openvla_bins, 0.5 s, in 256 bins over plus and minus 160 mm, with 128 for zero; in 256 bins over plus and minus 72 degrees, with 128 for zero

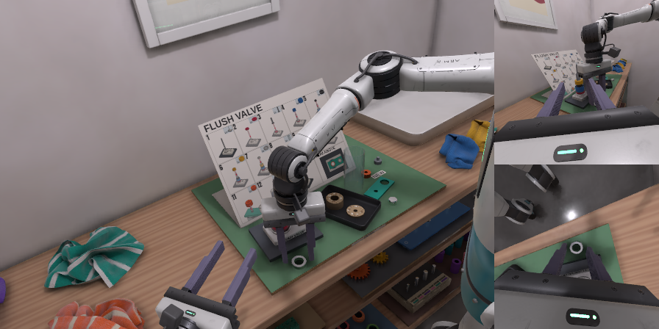R 119 212 815, 16 82 55, -99 13 9, 49. L -24 171 673, 41 -56 72, 90 12 -42, 60. Base. Camera 682, -15 -82 -55

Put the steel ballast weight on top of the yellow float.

130 137 134 128 128 128 98 128 128 128 128 128 128 119 128 128 128
